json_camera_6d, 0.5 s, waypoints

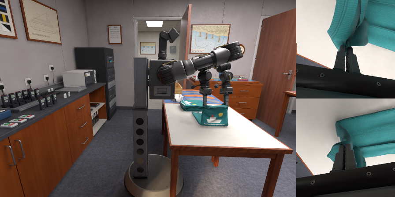R 429 39 1138, 8 98 19, 2 -19 98, 2. L 589 40 1138, -1 100 -1, 1 1 100, 5. Base. Camera 509, 0 -96 -27
{"right": {"position": [0.429, 0.039, 1.138], "rotation": [-0.997, 0.071, 0.032, 0.018, -0.188, 0.982], "gripper": 0.002}, "left": {"position": [0.589, 0.040, 1.138], "rotation": [-1.000, -0.007, 0.006, 0.006, 0.011, 1.000], "gripper": 0.005}, "base": [0.000, 0.000, 0.000]}

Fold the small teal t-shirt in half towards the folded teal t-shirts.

{"right": {"position": [0.422, 0.046, 1.115], "rotation": [-0.994, 0.053, 0.097, 0.085, -0.188, 0.979], "gripper": 0.004}, "left": {"position": [0.582, 0.049, 1.105], "rotation": [-0.997, -0.027, 0.071, 0.071, 0.008, 0.997], "gripper": 0.003}, "base": [0.000, 0.000, 0.053]}
